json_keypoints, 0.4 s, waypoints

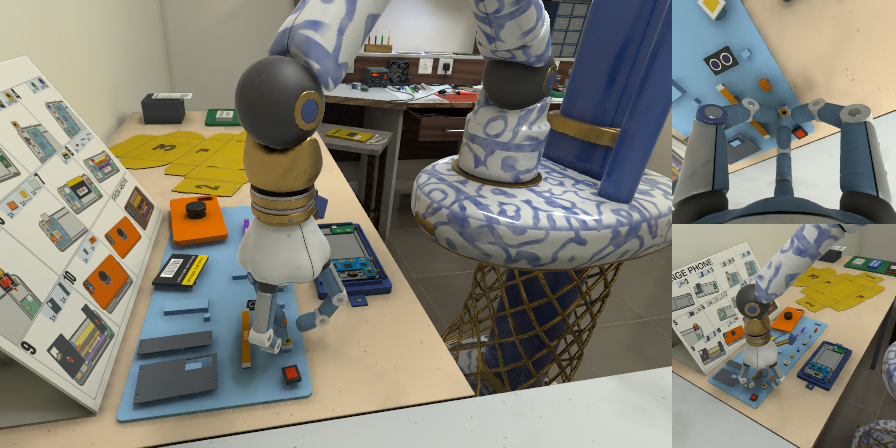R 522 218 32, -1 0 -100, -33 94 1, 19, tips 0 -18 133, 15 8 132, -15 8 133. Base. Camera 616 563 360, -35 -81 -47, -93 37 5
{"arm": {"points": [523.8, 217.5, 151.6, 528.8, 199.4, 31.5, 515.8, 236.2, 31.8], "thumb": [0.0, -17.9, 132.7], "index": [15.4, 8.5, 132.3], "middle": [-14.9, 8.4, 132.7]}, "base": [0.0, 0.0, 0.000]}

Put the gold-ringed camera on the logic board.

{"arm": {"points": [524.7, 219.2, 134.5, 531.5, 201.5, 14.5, 518.4, 238.1, 14.6], "thumb": [0.0, -17.1, 132.4], "index": [14.9, 8.6, 132.0], "middle": [-14.8, 8.5, 132.0]}, "base": [-0.1, -0.2, 0.000]}
